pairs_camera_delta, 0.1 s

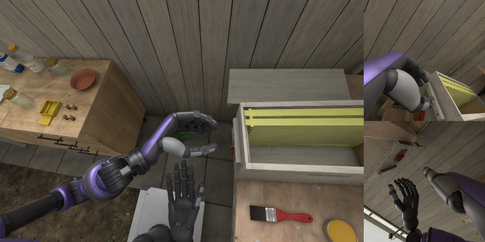R -19 317 675, -30 -68 -67, 20 -73 66, 49, tips 97 182 130, 46 246 176, 8 268 179, -31 253 170, -69 211 155. L 101 51 589, 99 10 7, -6 91 -41, 52, tips 27 -43 218, 37 -121 219, 7 -121 219, -22 -122 213, -48 -125 191. Camera 1684, -15 -42 -90

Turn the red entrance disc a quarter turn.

R: position x=+3 y=+9 z=+18 grip=+1 thumb thumb_x=+0 thumb_y=+0 thumb_z=+0 index index_x=+1 index_y=+5 index_z=-7 middle middle_x=+0 middle_y=+0 middle_z=+0 ring ring_x=+0 ring_y=+0 ring_z=+0 little little_x=-1 little_y=+4 little_z=-5 | L: position x=+3 y=+9 z=+18 rotation rx=+0.0 ry=+0.0 rz=+0.0 grip=-1 thumb thumb_x=+0 thumb_y=+0 thumb_z=+0 little little_x=+0 little_y=+0 little_z=+0
